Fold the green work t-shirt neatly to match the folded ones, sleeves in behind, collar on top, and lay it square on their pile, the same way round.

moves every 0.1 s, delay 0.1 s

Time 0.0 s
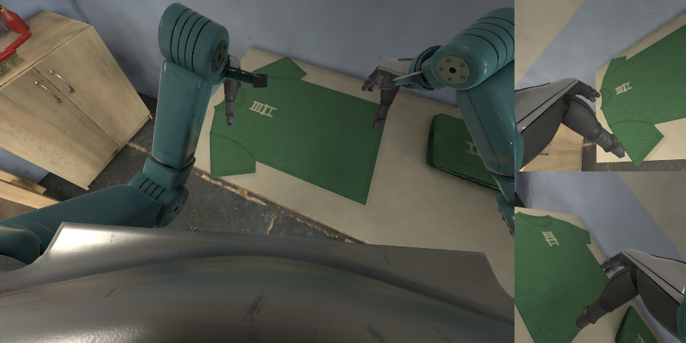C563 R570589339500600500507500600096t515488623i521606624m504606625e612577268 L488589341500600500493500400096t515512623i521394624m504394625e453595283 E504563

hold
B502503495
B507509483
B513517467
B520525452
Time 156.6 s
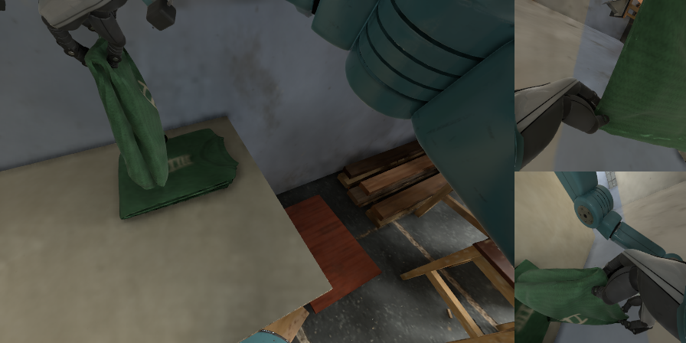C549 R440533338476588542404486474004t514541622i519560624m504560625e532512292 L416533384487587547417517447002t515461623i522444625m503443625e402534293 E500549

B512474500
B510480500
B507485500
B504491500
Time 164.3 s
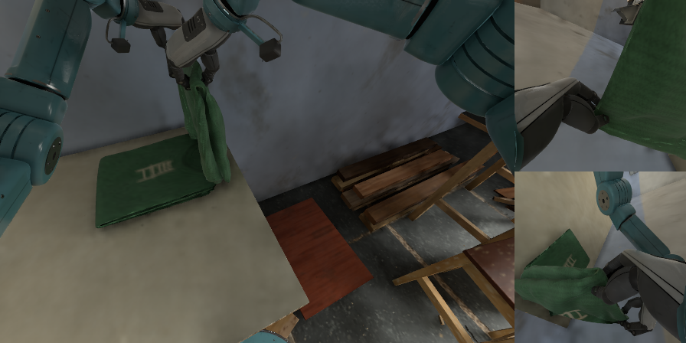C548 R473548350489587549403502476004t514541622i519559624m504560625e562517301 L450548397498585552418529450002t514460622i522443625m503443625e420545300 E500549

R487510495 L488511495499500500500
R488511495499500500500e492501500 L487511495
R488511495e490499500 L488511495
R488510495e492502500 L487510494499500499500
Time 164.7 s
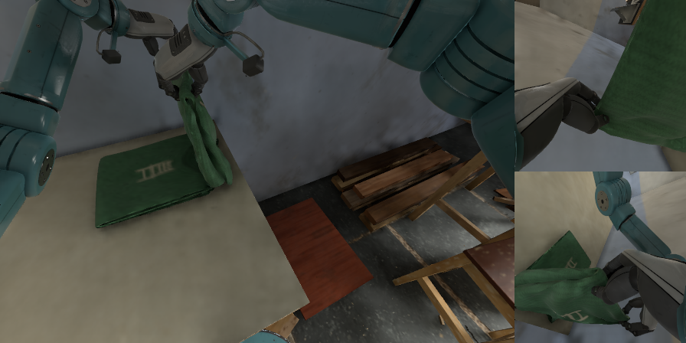C548 R466553347490588547403501476004t514540622i519559624m504560625e557517301 L444552394498586551419528450002t514460622i522443625m503443625e414550298 E500549

R487510494e490504501 L487511494
R487511494499500500500e489505501 L487512495
R488511495e490504500 L488512495499501500500e489506494
R488512495e491504500 L487511495
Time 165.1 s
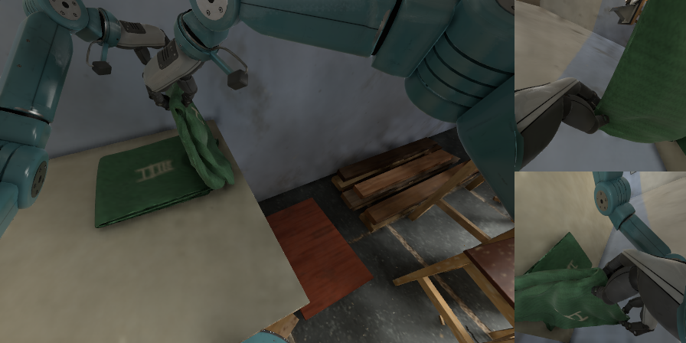C549 R461557344490588546403501476004t514541622i519559624m504560625e553519301 L439557392499586550418529450002t514460622i522443625m503443625e410554295 E500549

R488511495499500501500 L487510495
R488511495 L488512495
R488511495 L488511496
R488511495 L488511495499500500500i497524489
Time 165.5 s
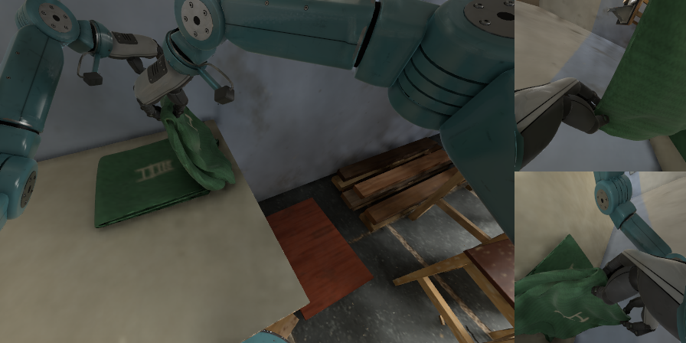C548 R456562342489588545403500476004t514541622i519559624m504560625e549521301 L434562390499587550418528450002t514460622i522443625m503443625e406557292 E500549

R488510495499500500500 L489510495
R490510496 L489511495m502513494
R490510496 L489510496499500499500t505469484
R490510496 L490510496
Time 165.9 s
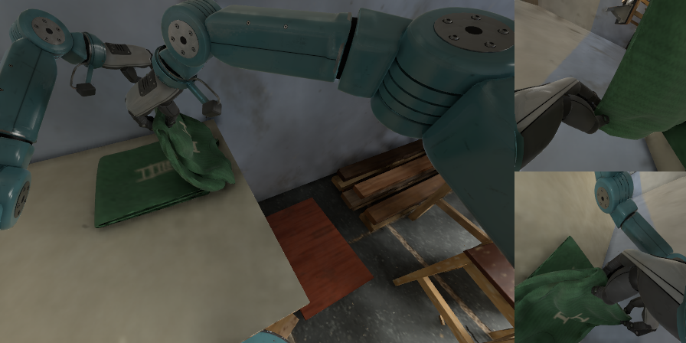C548 R451566341489589545403500476004t514541622i519559624m504560625e545523301 L429566387500587549418528450002t514461623i522444626m504443625e403559290 E500549

R490510495 L491510496i497524488
R491509496499500500500 L491509496
R492508496e492510500 L491509497
R492508496 L492508497
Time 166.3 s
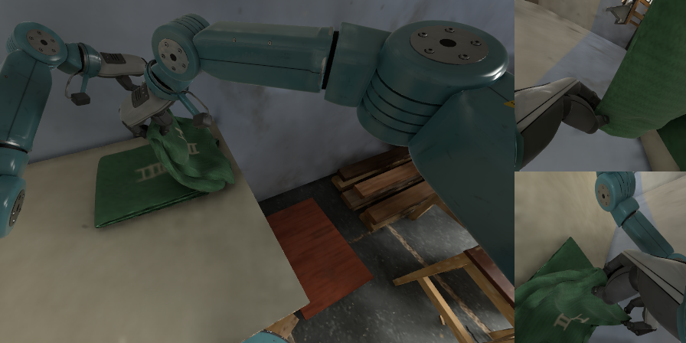C548 R447570339489589544403500476004t514541622i519559624m504560625e542526300 L425570386500587549419528449002t514461623i522444626m504443625e401562288 E500549

R493508497 L493508497499500500500
R493507498 L493507497
R493507497499500501500 L493507498
R494506498 L494506498
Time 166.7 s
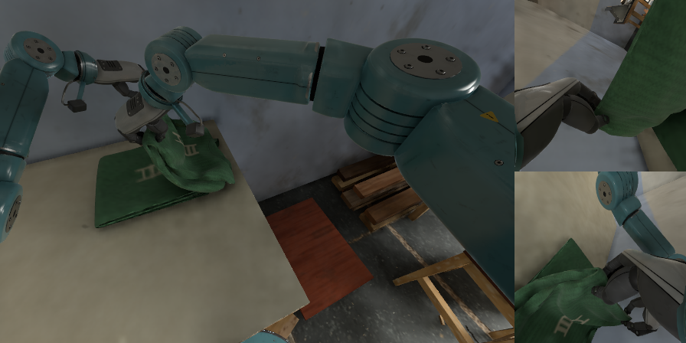C548 R444574338489589543403499476004t514541622i519560624m504560625e539529300 L422574385500588548419528449002t514461623i522444626m504443625e400563286 E500549

R496505498 L495506498
R497503498
hold
R500500500
